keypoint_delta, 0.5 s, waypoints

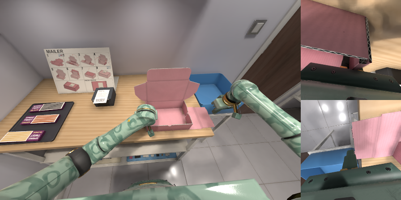R 379 497 346, -3 99 17, -99 0 -15, 0. L -25 518 331, -3 84 54, -100 0 -6, 9. Base. Head -5 49. Camera 544, 0 75 66, 100 0 0

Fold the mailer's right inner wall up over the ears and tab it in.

R502534502504499498504499502 L498510502503499501494499500 B500500500
